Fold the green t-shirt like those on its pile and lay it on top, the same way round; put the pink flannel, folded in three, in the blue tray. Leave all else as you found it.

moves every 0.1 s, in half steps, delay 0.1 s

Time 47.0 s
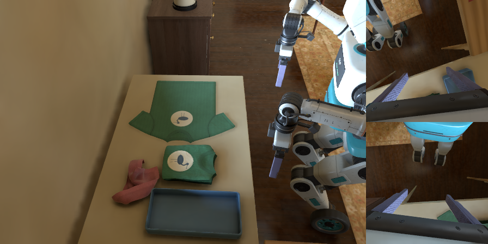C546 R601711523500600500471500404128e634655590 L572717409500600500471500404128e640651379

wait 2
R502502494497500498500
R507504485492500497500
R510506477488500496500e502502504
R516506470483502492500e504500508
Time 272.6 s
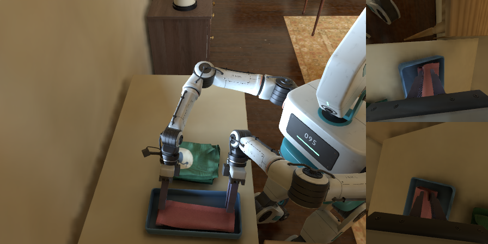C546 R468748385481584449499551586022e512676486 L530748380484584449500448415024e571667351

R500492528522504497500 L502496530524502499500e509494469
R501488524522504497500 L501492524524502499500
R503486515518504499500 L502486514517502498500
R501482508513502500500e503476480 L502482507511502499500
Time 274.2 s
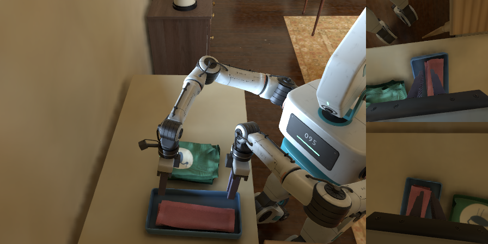C546 R469735393481596477505524597022e514663476 L531735387484596477494476403024e577662337

R509462517501508496540e510476510 L507470491505502497540
R518438529502514494540 L511452486507504495540
R523426539503518492540 L515440481508504493540
R528430545503518492540 L516444480509504492540e524480473
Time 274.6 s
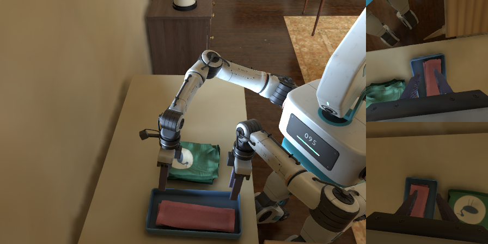C546 R472724398482596480513523597062e516659478 L533727385487597481491480402057e579660334

R530446549503520492540 L519456479509506489540e523484475
R531464551503522492540 L518468481506506492540
R533480555503526492527 L516478480504504495540
R536488557503528492500e518486542 L517486478502502497525
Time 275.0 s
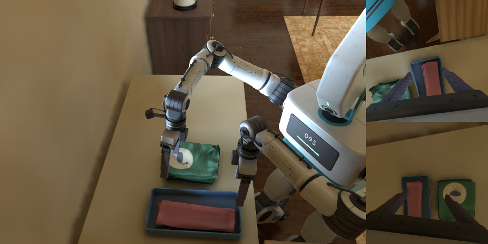C546 R480714410485598485533519593128e521653489 L537717380493599488486487402104e585657326

R537490560503528492500e521486545 L518488481501502496500
R538490561503530492500e519494546 L518488481501504496500
R540490562503530492500e521498547 L519488479501504498500
R543490565503528492500e523500549 L519490479501504498500
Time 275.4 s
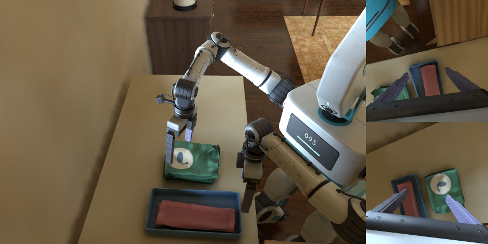C546 R488711424487599490554515583128e525651500 L541715375494599489483489402128e588656322

R545492566502528491500e525506553 L519490479501504496500
R546494570502530491500e526510554 L516492480501504496500
R547494573505530491500 L519492479502502497500
R550494575505528491500 L519492479502502497500
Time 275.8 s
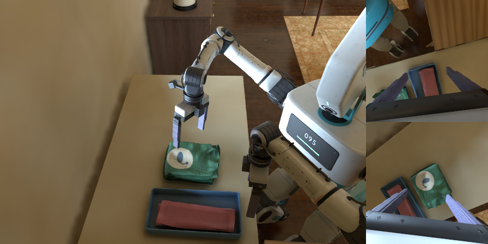C546 R498710439491599494572511569128e531654512 L545713371496600491481490402128e592657317

R551496577503528492500 L519494479501504498500
R555496579503528492500 L519496479500504497500
R556496580505528491500 L519496479501504496500
R555498585505530491500 L519498479
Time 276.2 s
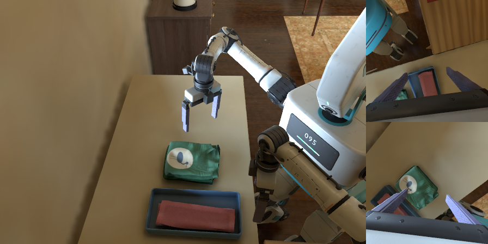C546 R509709454495600497584506554128e536660523 L549711367498600492478492403128e595657314

R555500585503530492500 L521498481502502497500
R548498571502522494500 L517498485502504497500
R536498551504516495500e526534528 L512500489
R519500528504508495500e516508512
